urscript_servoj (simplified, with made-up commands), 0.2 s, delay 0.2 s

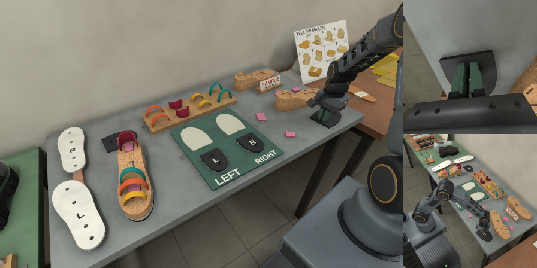R joints 44 30 107 -1 42 -133, 377 -313 22, 0 -1 -100, 100 -2 0, 8. Torso joints 467. Base. Camera 91 467 555, 63 -42 -66, -59 -81 -5
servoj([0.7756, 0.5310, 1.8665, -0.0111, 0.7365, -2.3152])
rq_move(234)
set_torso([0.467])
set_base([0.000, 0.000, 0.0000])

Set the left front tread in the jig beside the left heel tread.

servoj([0.7630, 0.5023, 1.8727, -0.0111, 0.7583, -2.3203])
rq_move(255)
